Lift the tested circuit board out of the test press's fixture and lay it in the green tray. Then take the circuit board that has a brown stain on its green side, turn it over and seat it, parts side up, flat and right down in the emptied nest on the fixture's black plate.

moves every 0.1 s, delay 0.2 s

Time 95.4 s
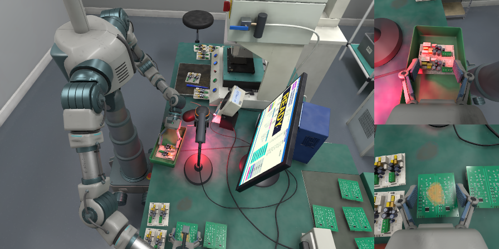C551 R494749313509567574599501487083e426689316 L473746414480560423403500526075e437708522

R497469508502501502500e488493492
R494471520505503505500e484494493
R491474533508505508500
R489474540510507510500e479500501
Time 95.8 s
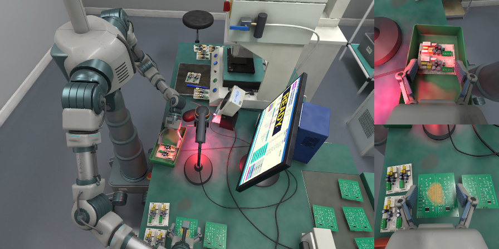C551 R494738315509566574599503485083e422688315 L472747414479560423403500526082e437708521

R488473544511507512500e478497499 L499497501
R487473545512507513500 L499491501
R486472544513507513500 L499483501
R487471542513506513500 L499475501499500500500
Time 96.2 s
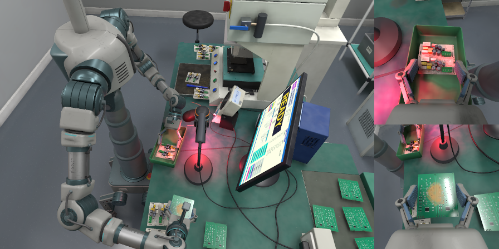C551 R489727333507557582595522477083e412687314 L472746414479560423403500526082e437708522

R487471541512505513500 L500469502498500500500
R487471539512505513500 L501468505494499499500
R488471537513505513500 L502467508490498498500
R489470536513504513500 L503465511486498498500
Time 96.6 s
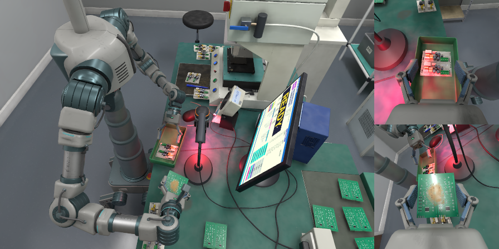C551 R484715351505544590586544474083e404688317 L473735415480558421403501525082e439707523

R490469535512503513500 L504464513483497498500e485496516
R492469534513503514500 L504463514482496497500e481496515
R494469533513503513500 L504463514482496497506
R496469532512503513500 L504462513482496496500
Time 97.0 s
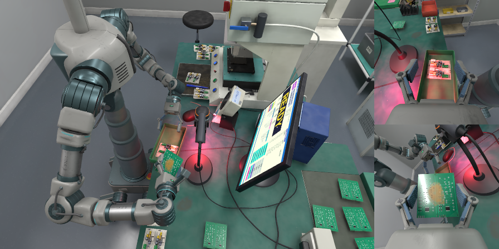C551 R480702366503528596573565479083e399690319 L474720420485541410402509520082e435705531

R499469531512503513500 L504461511482495496500
R502469530513503513500 L505461510482494497500
R504468530513503513500e505511511 L507461510482494497500
R506467529513503512500 L509462510483494496500
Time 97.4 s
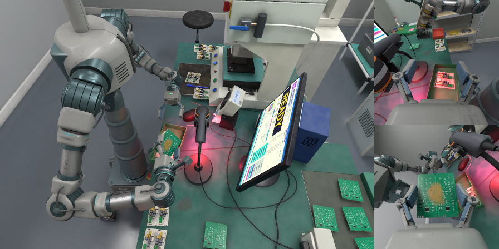C551 R479689380504511599557581489083e398692322 L476703425494516402402519510088e427703536

R509468529513503512500 L512463509483494496500
R512468528512503512500 L514463508482494496500
R515467526512503512500 L516465508482494496500
R517467525513503513500 L517466508483493496500
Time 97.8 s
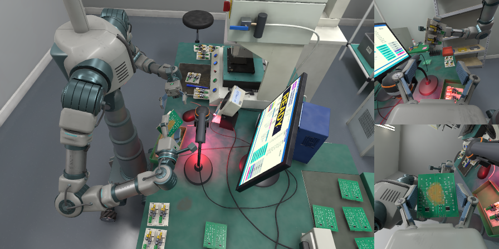C551 R483675393507493599540592504083e401696326 L481687429502491400403525496088e421704535

R520468525513503513500 L518467508483493496500
R523468525513503512500 L518467508483493496500
R525468525513503512500 L518467507483493497500
R527467524513504512500e530510517 L518467507483493497500
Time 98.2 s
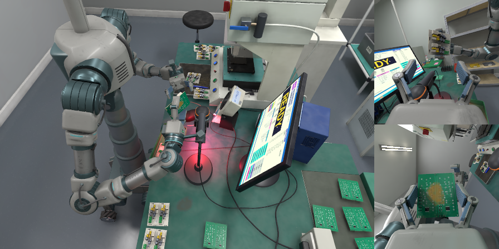C551 R491661404514476596521595521083e410700330 L489672432511466407406528479088e418709525

R528467523513504512500 L518467508483493496500
R526469522512503511500 L517469507484494496500
R524473520511502510500 L515472506486494497500
R519480515508502508500 L511478505489495498500
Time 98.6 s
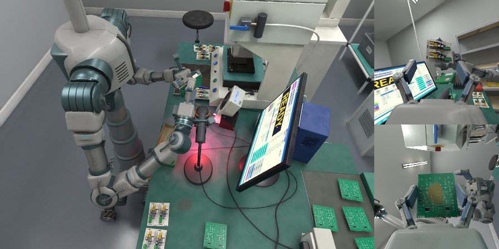C551 R503647415523461589505592539083e424704337 L498658435517443420411525463088e419713510

R512487510505502505500 L506486504493497499500
R505493505 L501492503
hold
hold
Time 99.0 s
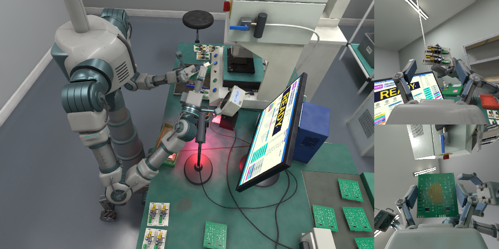C551 R510640421529454584496587549083e434705341 L503650437520432429414522455088e421714499

L499499500
R499499501500500500500
hold
hold
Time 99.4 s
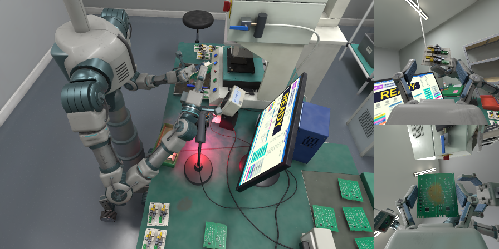C551 R511640421529454584497587549083e435704341 L503650437520432429414522455088e421714499

L500494495499499499500
L502489488
L503486482500499499500
L504485480501499498500
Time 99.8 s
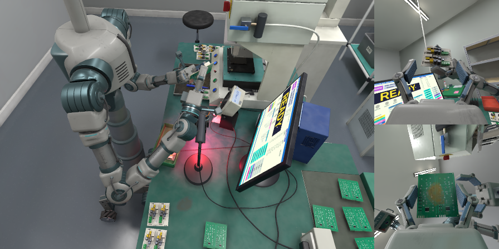C551 R511640421529454584496587549083e435705341 L503648435520431430414522454088e422714498

L504488483
L504493489
R498498501 L501496495
hold
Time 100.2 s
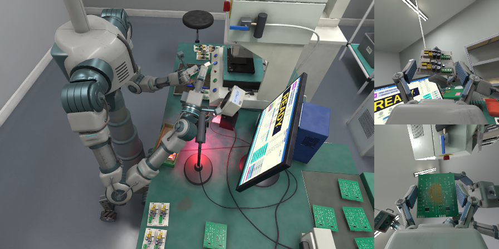C551 R511640421530454584496587549083e435705341 L506643427519431430415524453088e428714493

hold
L499499501500499500481
hold
hold
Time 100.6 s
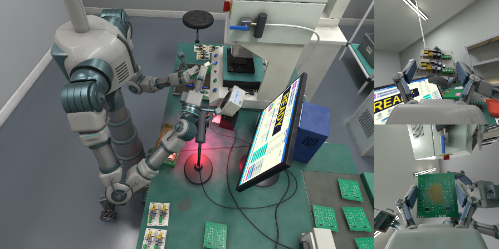C551 R510640421529454584496587549083e435704340 L506643426520432430415524453088e429714493

hold
hold
L499498502500501500494
hold
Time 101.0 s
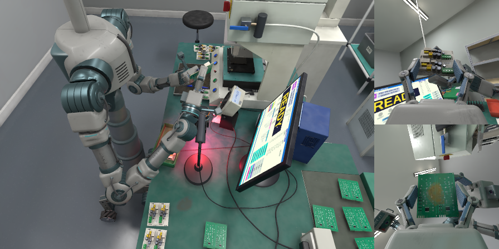C551 R510640421529454584496587549083e435704340 L506643426520432430415524452075e429714492

hold
hold
hold
hold
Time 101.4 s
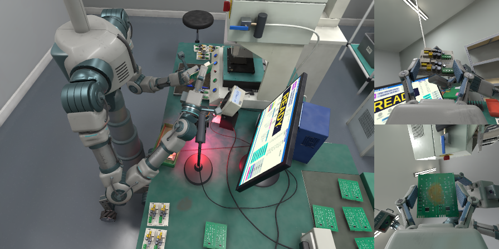C551 R510640421530454584497587549083e435705341 L506643426520432430415524453075e429714493

hold
hold
R499499501500500500513
hold
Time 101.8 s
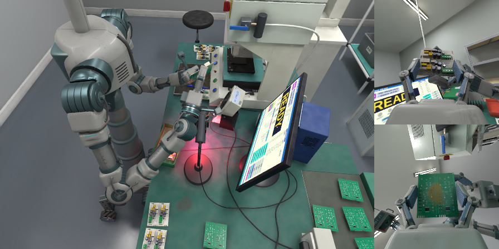C551 R510640421530454584497587549083e435705341 L506643426520432430415524453075e429714493

hold
L499499502
R499500499
R499503494
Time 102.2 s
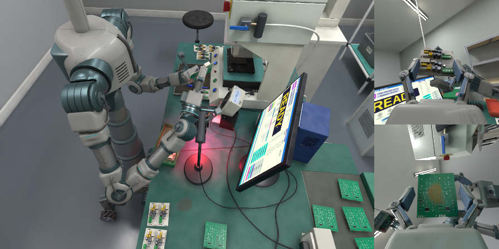C551 R511640421530454584496587549096e435705341 L506643426519432430415524453075e429714493

R499506487 L496497504
R499508480 L492496511
R498506474 L491503517503498498500
R495502469 L493515522508496495500
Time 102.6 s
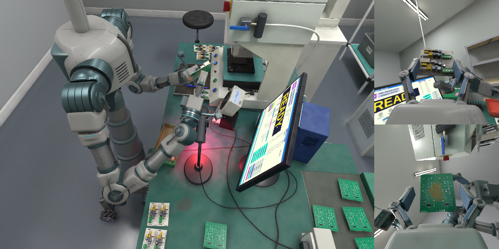C551 R511642416530454584496587549096e432705340 L505643427520432430415524453075e429714493

R493498467e485497491 L497524524513495494500
R492495467e487496491 L499528523515494495500
R492494472e489496491 L500527521516494496500
R494495480e493497494 L500525519517494497500
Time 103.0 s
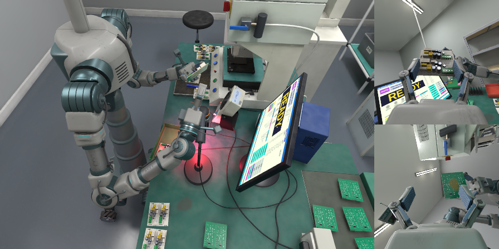C551 R509643402530454584496587549096e425704337 L503651436520442421420537452075e425714504

R496496489e497498497 L502523518517493498500
L504521519517493500500
L505520520516493502500
L507518522516493504500
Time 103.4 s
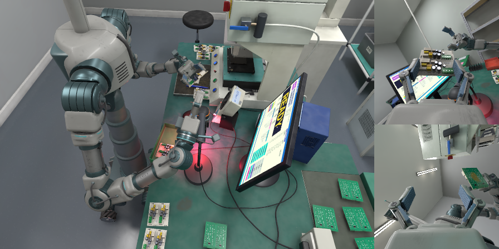C551 R507642393530454584496587549096e421703333 L504663444527463411426551456075e421710520

L509517524515493506500
L511516526514492507500
L512514528513491508500e500477534
L513511530512490510500e501476533
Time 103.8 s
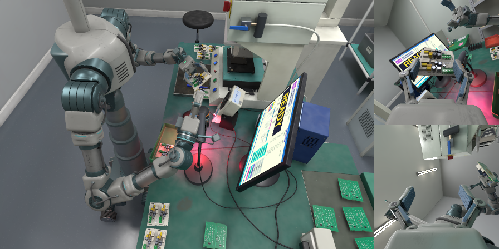C551 R507642394530454584496587549096e421703334 L508671454538487409426556461075e419703537

L514509531510489511500e501475530
L515508532508487511500
L514508532505487512500
L512507532503487512500
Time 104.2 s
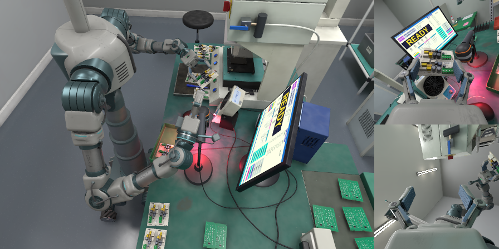C551 R507642394530454584496587549096e421703334 L515677468553510416424551459075e419692552

L511508531502486512500
L510509531501485511500
L510509532500484511500
L509510533498484510500
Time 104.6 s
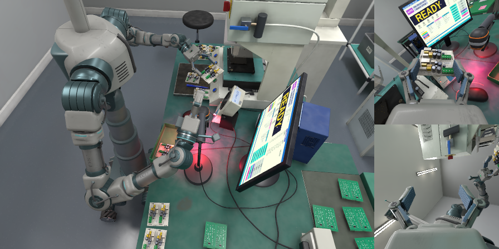C551 R507642394530454584496587549096e421703334 L520681482566525429426539445075e417685558

L509511533497484509500
L508511534497484509500
L507511536496483508500
L507511538496483507500
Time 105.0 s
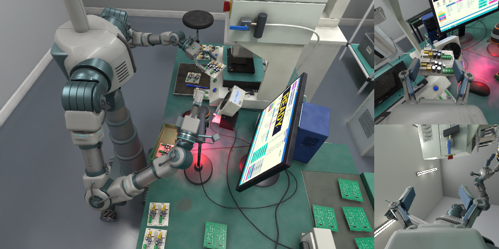C551 R507642394530454584496587549096e421703334 L525686497577533445436527428075e412687556

L508512539495483506500
L509512540494483504500
L510512543494482503500
L512511545494482503500
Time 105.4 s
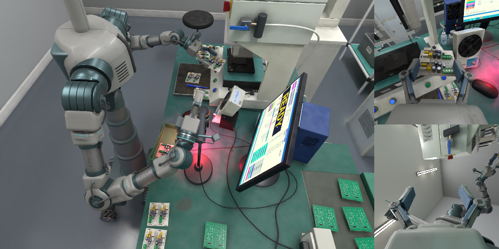C551 R507642394530454584496587549096e421703334 L529691514585538463455516412075e408691551

L514510545494483502500
L517509543494484500500
L516507536495486499500
L511504524497490500500
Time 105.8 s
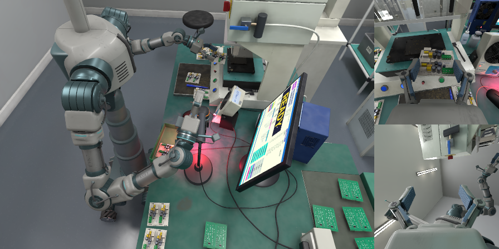C551 R507642394530454584496587549096e421703334 L535697534590539482479506402075e408696545

L506501513498494500500
L502499505
hold
hold
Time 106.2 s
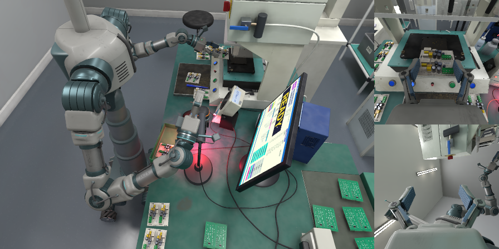C551 R507642394530454584496587549096e421703334 L539699544592538492491501400075e413700541

hold
hold
R499499498 L499498498
R499500497 L499498497
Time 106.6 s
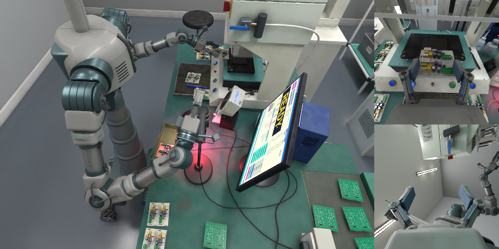C551 R507642394530454584496587549096e421703334 L539699544592538493492501400075e413700541

L499498497
hold
hold
L506499500
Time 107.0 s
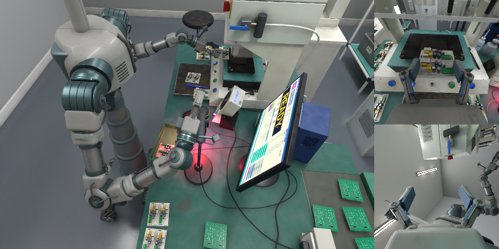C551 R507642393530454584496587549096e421703334 L539699543592538492491501400075e413700541

L515501500501500499500
L526503501
L533504501
L535504501501499499500
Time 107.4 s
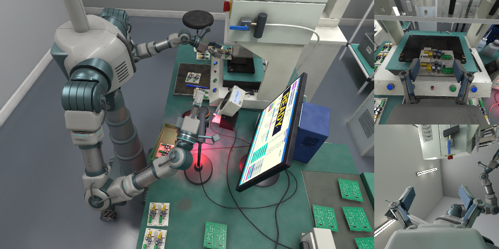C551 R507642393530454584496587549096e421703334 L544700544592537493491502400075e416700541

L531504501
L522503500
L515501499501500500500
L511501499
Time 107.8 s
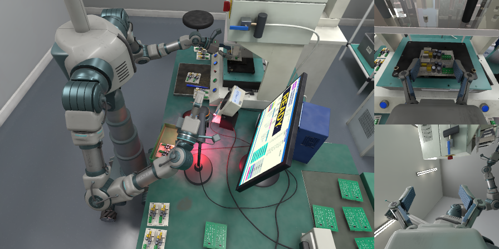C551 R507642393530454584496587549096e421703334 L559703544593537493492503400075e430700539

L508501499
L504499499
L501499499
hold
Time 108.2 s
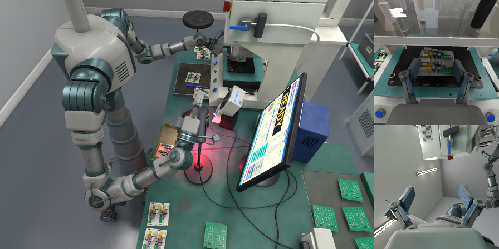C551 R507642393530454584496587549096e421703334 L564704544593537494492503400075e436700538

hold
hold
hold
hold
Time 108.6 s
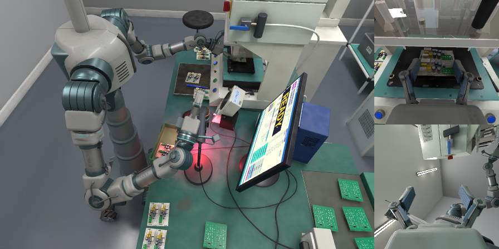C551 R507642393530454584496587549096e421703334 L564704544593537494492503400075e437700538

L499499500500500499500
L499500500
L499501499
L499501499
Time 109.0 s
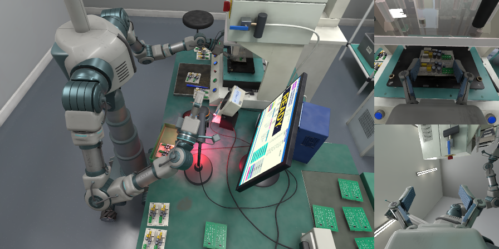C551 R507642393530454584496587549096e421703334 L564704544593536494492503400075e436700538

L499501499
L500501499
hold
L500500500
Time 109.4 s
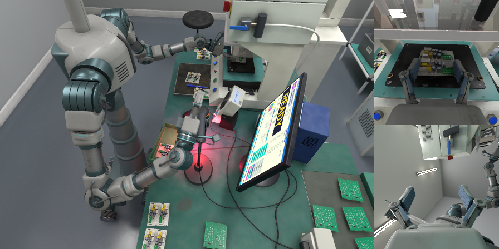C551 R507642393530454584496587549096e421703334 L565705544593536494492503400075e436700538

L499501500
L498501500
L498501500
hold
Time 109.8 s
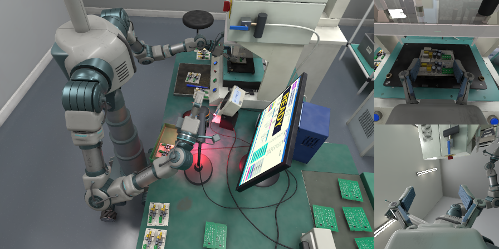C551 R507642393530454584496587549096e421703334 L565706544593536494492503400075e436700538

hold
hold
hold
L499498499500500500511
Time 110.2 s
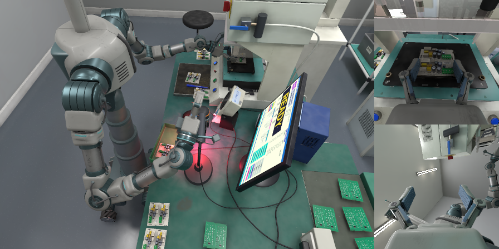C551 R507642393530454584496587549096e421703334 L565707544593536494492503400075e436700538

hold
hold
L499497500
hold
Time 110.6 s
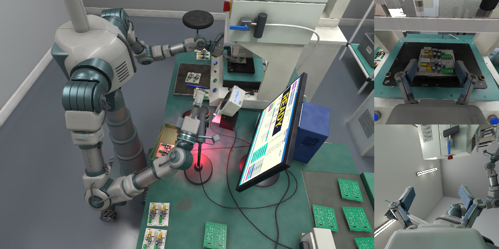C551 R507642393530454584496587549096e421703334 L565707544593536494492503400085e436700538

L498497500
L493494500
L485491501
L474490501
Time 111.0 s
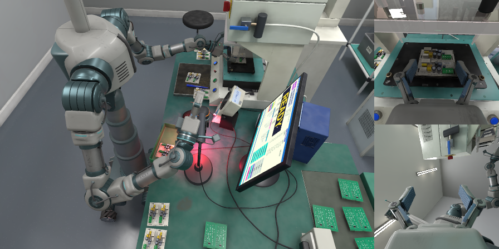C551 R507642393530454584496587549096e421703334 L564706544593536494492503400086e436700538

L464490503
L458491503
L457493503
L466495503
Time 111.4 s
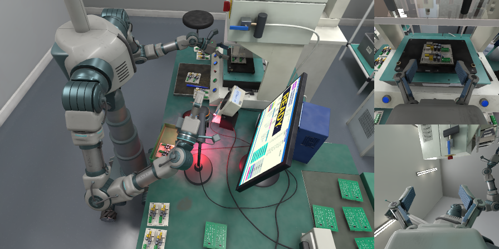C551 R507642393530454584496587549096e421703334 L552702545593536494492503400086e426701540

L478496502
L489497501
hold
L499498499
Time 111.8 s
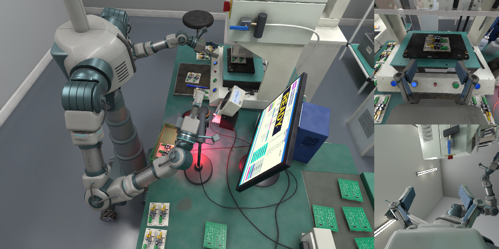C551 R507642393530454584496587549096e421703334 L539701546593536494492503400086e412700541

hold
hold
hold
hold
